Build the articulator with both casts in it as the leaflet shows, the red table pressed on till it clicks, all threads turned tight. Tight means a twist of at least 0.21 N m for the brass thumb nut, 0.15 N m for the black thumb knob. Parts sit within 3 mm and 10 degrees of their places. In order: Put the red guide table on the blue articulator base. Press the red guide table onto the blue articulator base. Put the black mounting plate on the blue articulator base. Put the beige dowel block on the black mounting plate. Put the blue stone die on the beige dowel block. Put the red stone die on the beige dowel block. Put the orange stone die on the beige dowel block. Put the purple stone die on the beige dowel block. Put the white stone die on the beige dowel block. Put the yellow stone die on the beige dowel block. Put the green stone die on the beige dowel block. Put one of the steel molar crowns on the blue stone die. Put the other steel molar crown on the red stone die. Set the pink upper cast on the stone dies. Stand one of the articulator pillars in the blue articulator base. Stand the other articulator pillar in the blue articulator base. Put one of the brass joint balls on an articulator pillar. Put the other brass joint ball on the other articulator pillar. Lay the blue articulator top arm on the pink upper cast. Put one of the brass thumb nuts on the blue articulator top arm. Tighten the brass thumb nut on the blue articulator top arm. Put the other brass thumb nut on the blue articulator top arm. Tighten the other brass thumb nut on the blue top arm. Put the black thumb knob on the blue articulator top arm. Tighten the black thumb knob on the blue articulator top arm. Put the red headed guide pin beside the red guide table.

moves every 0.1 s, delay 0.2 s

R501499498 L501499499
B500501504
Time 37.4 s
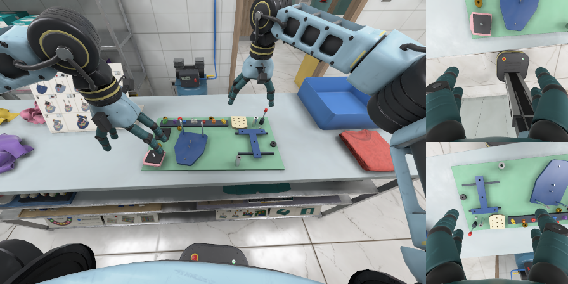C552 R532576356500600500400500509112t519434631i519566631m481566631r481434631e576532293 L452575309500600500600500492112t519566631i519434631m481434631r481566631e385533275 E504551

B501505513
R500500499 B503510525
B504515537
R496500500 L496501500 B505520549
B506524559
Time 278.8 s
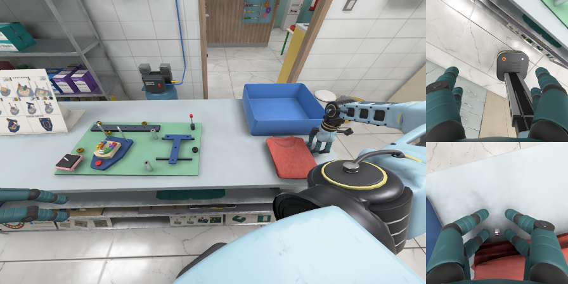C550 R621640356511599498481500402024t519480631i519520631m481520631r481480631e610545292 L414575264500600500584500554112t519566631i519434631m481434631r481566631e381533196 E467550

hold
Rt500505500i500496500m500496500r500505500
hold
Rt500505500i500496500m500496500
Rt500505500i500496500m500496500r500505500
Rt500505500i500496500m500496500r500505500
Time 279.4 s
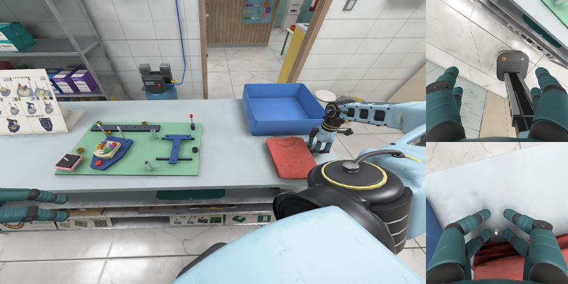C550 R621640356511599498481500402016t519484631i519516631m481516631r481484631e610545292 L414575264500600500584500554112t519566631i519434631m481434631r481566631e381533196 E467550

Rt500505500i500496500m500496500
Rt500505500i500496500m500496500r500505500
Rt500505500i500496500m500496500r500505500
Rt500505500i500496500m500496500r500505500
Rt500504500i500496500m500501500r500499500
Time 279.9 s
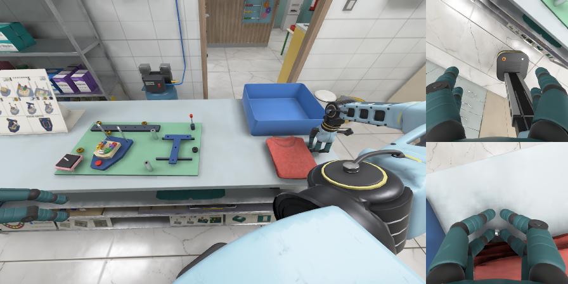C550 R621640356511599498481500402003t519492631i519511631m481512631r481490631e610545292 L414575264500600500584500554112t519566631i519434631m481434631r481566631e381533196 E467550

Ri500496501m500501500r500499500
Ri500495500
Rt500502499i500498499m500496499r500504499
Rt500506497i500493496m500491497r500509497
Rt500504498i500496497m500494498r500506498
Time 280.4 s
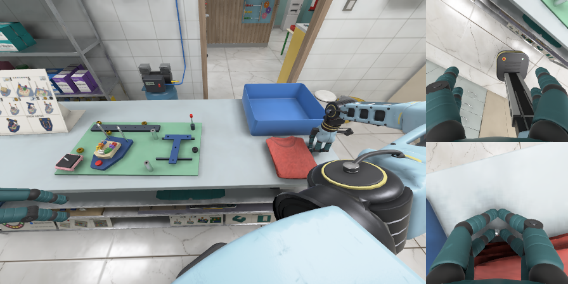C550 R621640356511599498481500402000t519494632i519508632m481512631r481490631e610545292 L414575264500600500584500554112t519566631i519434631m481434631r481566631e381533196 E467550

Rt500504498m500495498r500505498
hold
R500498499
R500495499
R500491499
R500488499
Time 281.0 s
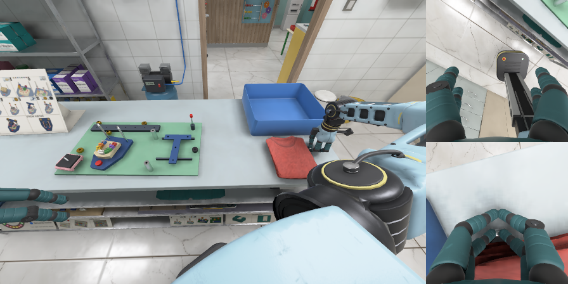C550 R621639356511599498481500402000t519496631i519508631m481511631r481491631e610545292 L414575264500600500584500554112t519566631i519434631m481434631r481566631e381533196 E467550

R500487499t500502499i500496498
R500487499
R499488499
R499492498
hold
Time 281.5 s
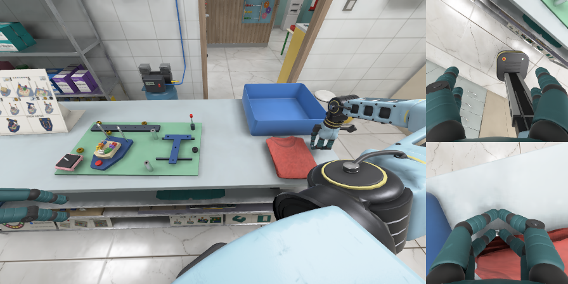C550 R621634356511599498481500402000t519495631i519508631m481511631r481491631e610543290 L414575264500600500584500554112t519566631i519434631m481434631r481566631e381533196 E467550

hold
Ri500497499
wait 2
R500493499
R500486499
R500477499
R498471498
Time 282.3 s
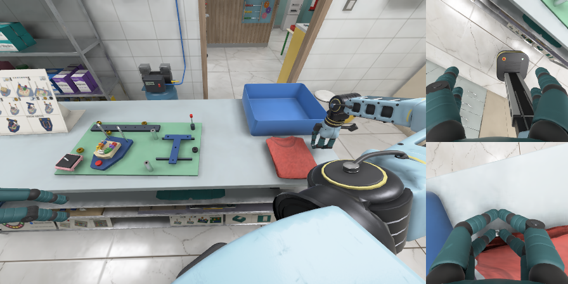C550 R621632356511599498481500402000t519495631i519509631m481511631r481491631e610542289 L414575264500600500584500554112t519566631i519434631m481434631r481566631e381533196 E467550

R491467497500501500500
R483468495500503500500
R469476493500505501500
R457486491500507501500e501495493
R450493489500508500500e501499496
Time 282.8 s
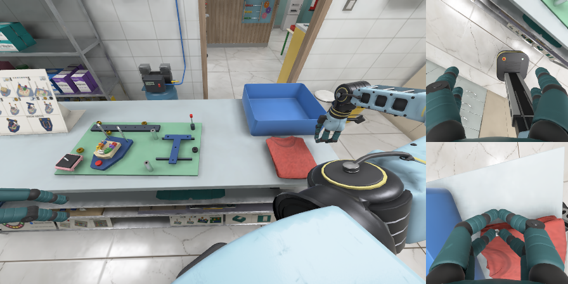C550 R617620356511599498479500402000t519495631i519509631m481511631r481491631e611538285 L414575264500600500584500554112t519566631i519434631m481434631r481566631e381533196 E467550

R446497489500509500500
R445498488500509501500
R445499488499509501500
R445498488499509501500
R446499488499509501500
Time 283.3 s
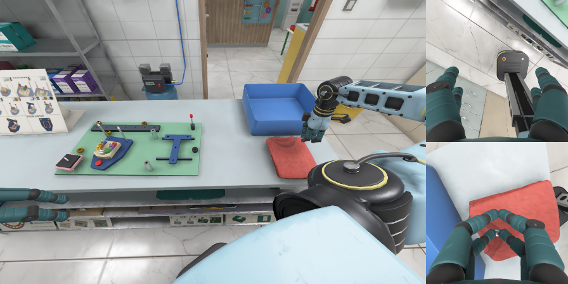C550 R596618352511599497467501406000t519495631i519509631m481511631r481491631e611538285 L414575264500600500584500554112t519566631i519434631m481434631r481566631e381533196 E467550

R445499488500509501500t500502499
R446499488500509501500
R450498489500508501500
R455498490500507501500
R465499492500506501500
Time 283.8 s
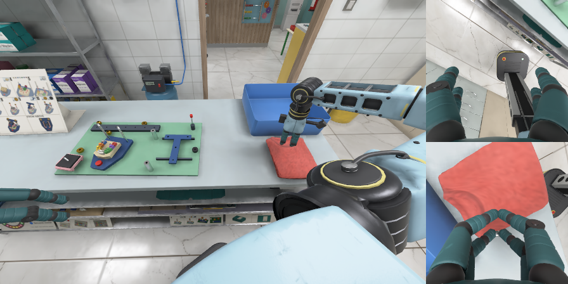C550 R572617347510599496455501411000t519495631i519509631m481511631r481491631e609540291 L414575264500600500584500554112t519566631i519434631m481434631r481566631e381533196 E467550

R475499494
R487499496500502500500
R494499498500501500500
hold
hold
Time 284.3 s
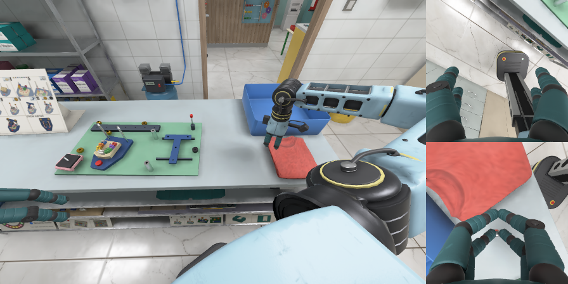C550 R560617345509599495449501414000t519495631i519509631m481511631r481491631e608543296 L414575264500600500584500554112t519566631i519434631m481434631r481566631e381533196 E467550

hold
B501501500
B504506500
B508513500
B513520500
B517526500
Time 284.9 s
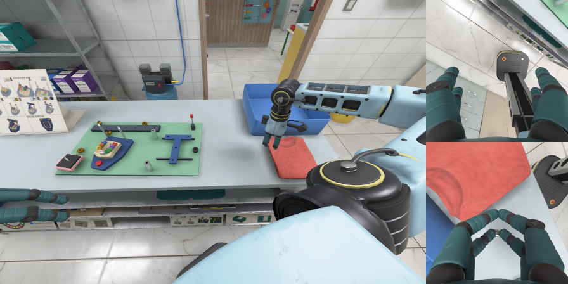C550 R559617345509599495448500414000t519495631i519509631m481511631r481491631e605544296 L413575264500600500584500554112t519566631i519434631m481434631r481566631e379534196 E467550

B521532500
B524537500
B528542500
B531547500
B533551500
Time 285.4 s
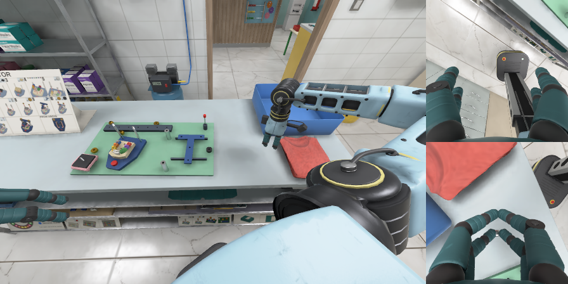C550 R559617345509599495448500414000t519495631i519509631m481511631r481491631e604544296 L413575264500600500584500554112t519566631i519434631m481434631r481566631e378534196 E467550

B535554500
B537556500
B538558500
B539560500
B540560500
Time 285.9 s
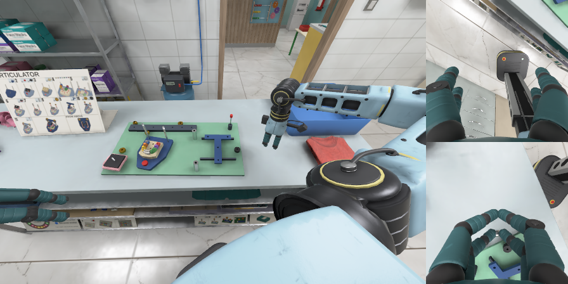C550 R560617345509599495448500414000t519495631i519509631m481511631r481491631e604544296 L414575264500600500584500554112t519566631i519434631m481434631r481566631e377533196 E467550

B539559500
B538558500
B537557500
B535554500
B532550500
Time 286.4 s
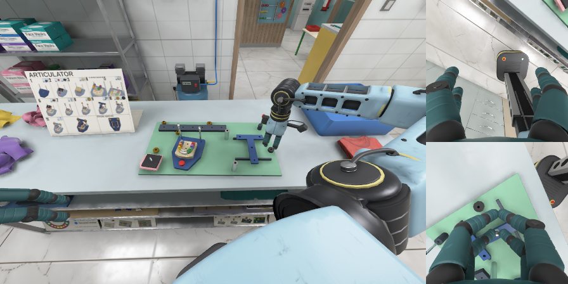C550 R560617345509599495448500414000t519495631i519509631m481511631r481491631e604543296 L414575264500600500584500554112t519566631i519434631m481434631r481566631e378533196 E467550

B530546500
B527541500
R502500499 B524536500
B520530500
B516525500
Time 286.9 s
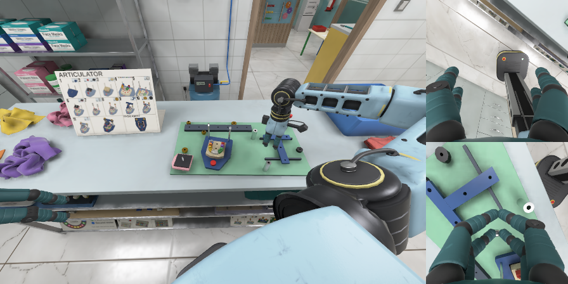C550 R560617345510599495448501414000t519495631i519509631m481511631r481491631e606543296 L414575264500600500584500554112t519566631i519434631m481434631r481566631e380533196 E467550

B512518500
B508512500
hold
hold
hold
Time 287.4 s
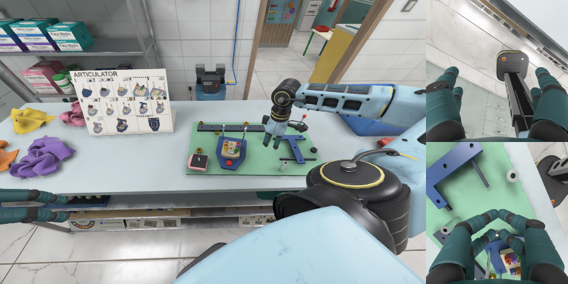C550 R560617345510599495448501414000t519495631i519509631m481511631r481491631e609543296 L414575264500600500584500554112t519566631i519434631m481434631r481566631e382533196 E467550

hold
hold
hold
hold
hold
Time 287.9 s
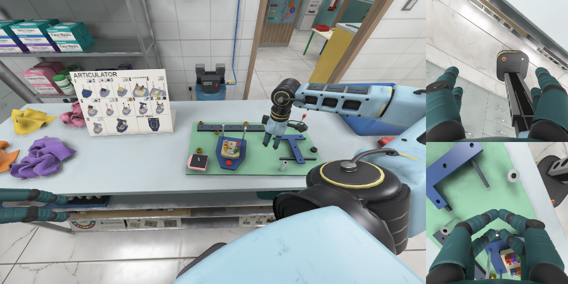C550 R560617345509599495448500414000t519495631i519509631m481511631r481491631e608543296 L414575264500600500584500554112t519566631i519434631m481434631r481566631e381533196 E467550

hold
R500506499t500501499
R499513500
R497523501
R497530501t500502499
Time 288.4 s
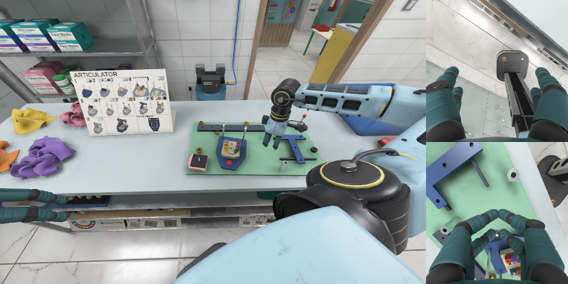C550 R560618345509599495448500414000t519495631i519508631m481511631r481491631e607544297 L414575264500600500584500554112t519566631i519434631m481434631r481566631e381533196 E467550

R497535501
R497534501
R498529500
R499522500
R499515499
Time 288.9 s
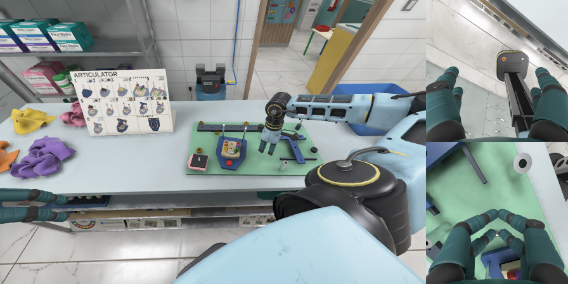C550 R558631346509599494448500414000t519495630i519508631m481511631r481491631e605548301 L414575264500600500584500554112t519566631i519434631m481434631r481566631e381533196 E467550

R500510499
R500505499
R500502499
hold
hold
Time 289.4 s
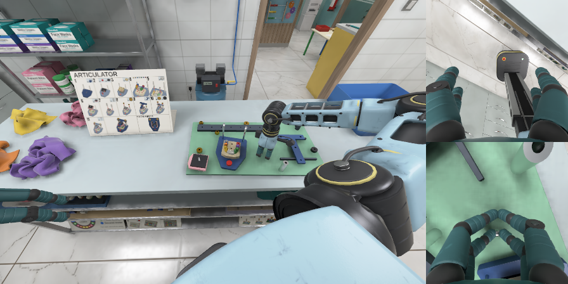C550 R558637346509599495448500414000t519495630i519508631m481511631r481491631e604550303 L414575264500600500584500554112t519566631i519434631m481434631r481566631e381533196 E467550

Rt500501500i500498499m500496499r500504499
Rt500494500i500504499m500502499r500498499
Rt500487501i500511500m500507500r500491500
Rt500485500i500512500m500509500r500489500
Ri500510501m500509500r500489500
Rt500495500i500505501m500508501r500490501
Rt500499500r500493500
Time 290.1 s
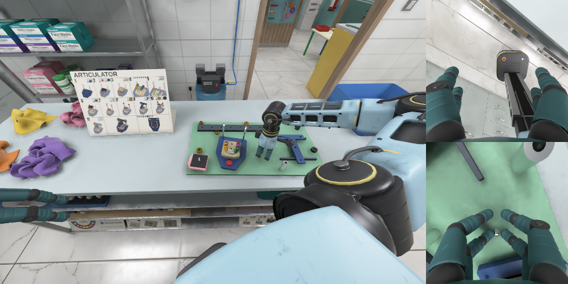C550 R558637346509599495448500414019t519482631i519517630m481516631r481484631e605550303 L414575264500600500584500554112t519566631i519434631m481434631r481566631e381533196 E467550

Rr500497500
Rr500499500
Ri500499500r500502500
hold
Rr500502500
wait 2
R502498502
R505496505
R505496507
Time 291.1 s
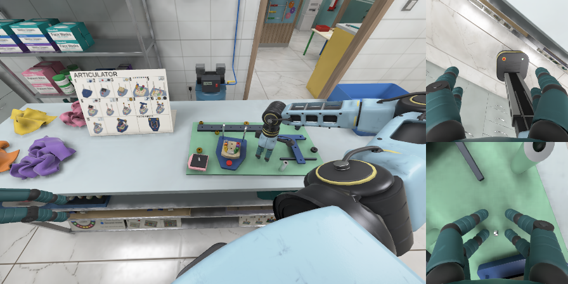C550 R558637346509599495448500414024t519480631i519520631m481521631r481479631e604550303 L414575264500600500584500554112t519566631i519434631m481434631r481566631e381533196 E467550

R505497506m500499500
R503499505m500498500
R503499504
R503499504
R503499504
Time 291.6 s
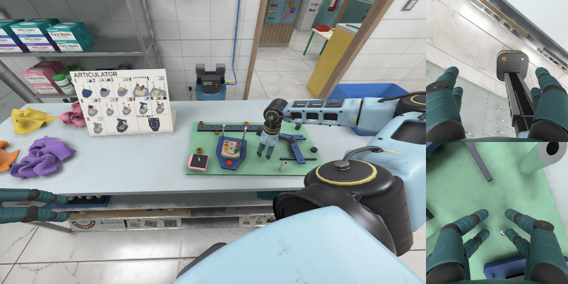C550 R560636349509599495448500414024t519480631i519520631m481521631r481479631e604550303 L414575264500600500584500554112t519566631i519434631m481434631r481566631e381533196 E467550

hold
hold
hold
hold
R500493498
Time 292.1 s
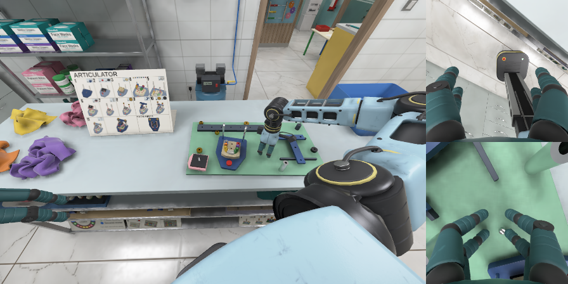C550 R561636351509599495448500414024t519480631i519520631m481520631r481479631e604550303 L414575264500600500584500554112t519566631i519434631m481434631r481566631e381533196 E467550

R500485497
R500479498
R499477498
R500483499
R500491499
hold
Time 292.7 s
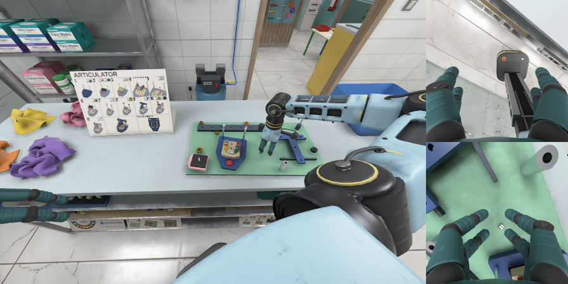C550 R561630350509599495448501414024t519480631i519520631m481520631r481479631e605547301 L414575264500600500584500554112t519566631i519434631m481434631r481566631e381533196 E467550

hold
hold
Rt500498501i500503501m500502501r500498501
Rt500487503i500514503m500513503r500487503
Rt500473503i500530503m500529503r500471503
Rt500462500i500538500m500538500r500464501
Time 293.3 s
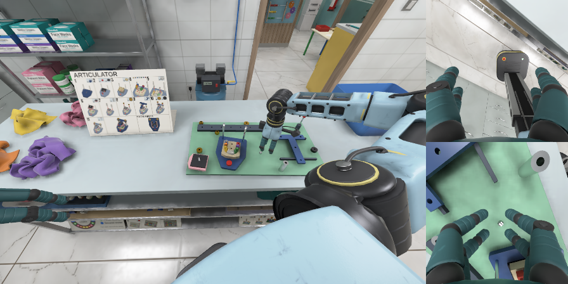C550 R561628350509599495448500414030t519477632i519523632m481523632r481477632e605547301 L414575264500600500584500554112t519566631i519434631m481434631r481566631e381533196 E467550

Rt500466497i500535497m500536497r500465497
hold
Rm500512497r500487497
hold
hold
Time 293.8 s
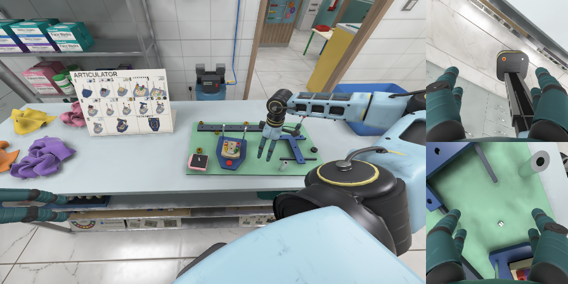C550 R561628350509599495448500414112t519435631i519564632m481564632r481436631e605547301 L414575264500600500584500554112t519566631i519434631m481434631r481566631e381533196 E467550

R500498499t500512500i500489500m500489500r500512500
R500497499m500488500
R500496499t500512500i500489500m500489500r500512500
R499495499500499500500t500511499i500490499m500490499r500511499
R499494499500498501500t500512497i500490500m500489500r500511499
R499494499501496501500t500512492i500489496m500489496r500512494
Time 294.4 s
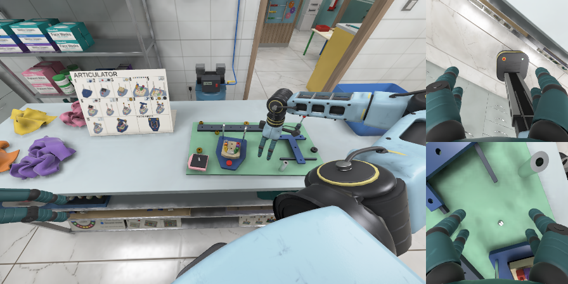C550 R561628350509599495448500414091t519447631i519554632m481554632r481446631e605547301 L414575264500600500584500554112t519566631i519434631m481434631r481566631e381533196 E467550

R498496498501494502500t500516484i500489489m500489489r500513487
R497498498502493502500t500515484i500486485m500485485r500517483
R496500498502492503500t500512487i500485484m500485484r500514485
R496501499502491503500t500509492i500487487m500488487r500510489
R496502499501489504500t500508496i500490491m500491491r500508493
